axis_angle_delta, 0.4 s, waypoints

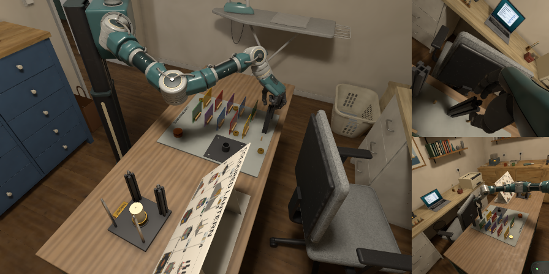R 677 -372 168, -1 0 -100, 85 -52 0, 32, tips 15 22 124, 24 70 125, 6 69 125, -10 40 66, -21 39 60. Base. Camera 286 -1146 769, 11 71 -70, 99 -13 2

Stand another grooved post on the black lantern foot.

position: 0.0 0.0 -1.7; gripper: 2.1; thumb: 0.0 0.5 0.0; index: 0.0 -0.7 0.0; middle: 0.0 -0.8 0.0; ring: 0.0 0.0 0.0; little: 0.0 0.0 -0.1
base: 0.0 0.0 0.0
